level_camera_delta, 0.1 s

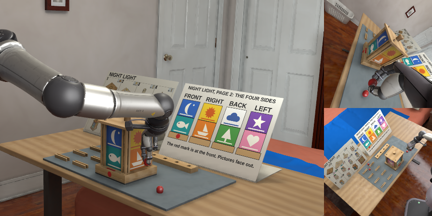R -26 409 1286, 0 100 0, -20 0 98, 14, tips 12 24 104, 20 51 105, 5 51 105, -8 36 47. Base. Camera 526, 1 20 98, 100 -4 0

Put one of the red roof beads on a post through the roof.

R479439532500500500486t501509498i499495499m500495498r500500500 B500500500
